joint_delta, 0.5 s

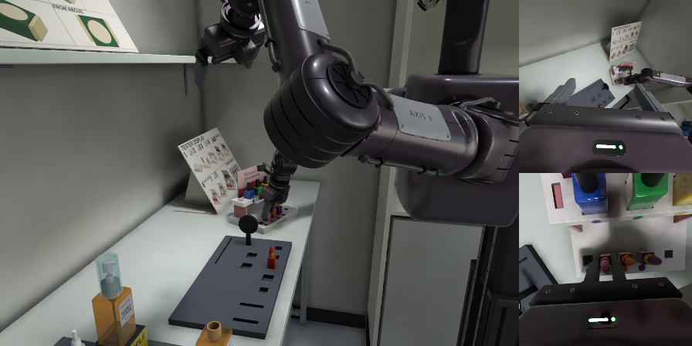R joints 95 63 -122 101 -52 -20 -31, 512 -368 45, 31 -14 -94, -42 -91 0, 19. L joints 104 45 -50 102 -83 14 -55, 510 67 544, 43 -65 -62, -63 -71 31, 110. Torso joints 766. Base. Camera 265 804 559, 22 -93 -29, -97 -23 0

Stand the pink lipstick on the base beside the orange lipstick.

R498497500497501501500515 L500500500499500500500500 B500500500
